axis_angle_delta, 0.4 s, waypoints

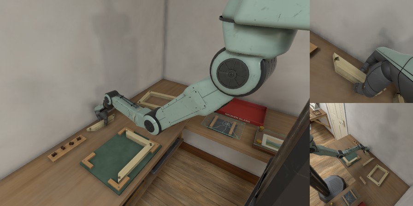R 811 18 19, 1 0 -100, 100 5 1, 19, tips 20 29 149, 20 81 150, 8 52 87, -13 49 77. Base. Camera -26 414 720, 57 -62 -54, -73 -68 1

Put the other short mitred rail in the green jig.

position: -0.2 0.0 0.3; rotation: -0.08 0.99 0.08 0.5; gripper: 0.3; thumb: 0.1 1.3 -0.3; index: 0.2 -1.6 -0.4; middle: 0.0 -0.1 -0.6; ring: 0.0 0.0 -0.4
base: 0.0 0.0 0.0
